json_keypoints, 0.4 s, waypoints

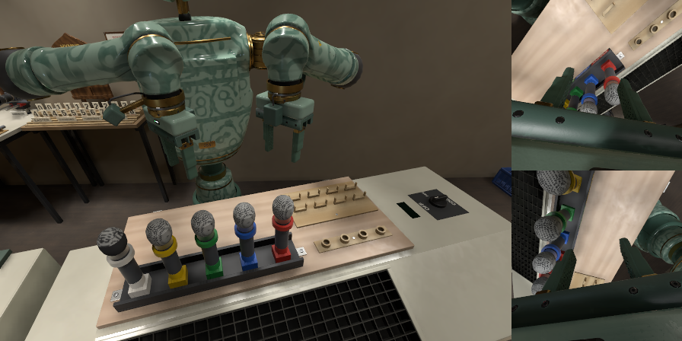R 478 -51 260, 0 -1 -100, -84 -54 0, 63. L 479 169 260, 0 0 -100, 82 57 -1, 63. Base. Camera 902 18 523, -80 17 -58, 23 97 -4
{"right": {"points": [477.8, -50.0, 379.9, 513.0, -28.5, 259.8, 442.8, -73.1, 260.0]}, "left": {"points": [480.0, 169.3, 380.5, 513.5, 192.5, 260.2, 445.3, 145.0, 260.7]}, "base": [0.0, 0.0, 0.000]}

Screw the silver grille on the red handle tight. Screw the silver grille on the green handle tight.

{"done": true}
